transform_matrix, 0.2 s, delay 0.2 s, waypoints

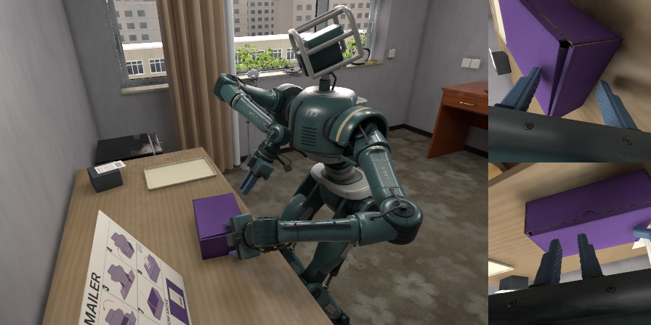R 386 79 932, 55 -11 -83, 21 98 1, 22. L 492 208 860, 15 -78 -61, 7 62 -78, 72. Base. Camera 719 863 1437, -35 -83 -43, -91 41 -4
right matrix: -0.812 0.205 0.546 0.386 0.176 0.979 -0.106 0.079 -0.557 0.010 -0.831 0.932; gripper: 0.022
left matrix: -0.987 0.072 0.146 0.492 -0.070 0.622 -0.780 0.208 -0.147 -0.780 -0.608 0.860; gripper: 0.072
base: 0.000 0.000 0.000

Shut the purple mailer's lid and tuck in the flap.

right matrix: -0.783 0.046 0.620 0.375 -0.060 0.987 -0.149 -0.032 -0.619 -0.154 -0.770 0.949
left matrix: -0.969 0.143 0.201 0.490 -0.074 0.609 -0.790 0.209 -0.236 -0.780 -0.580 0.847
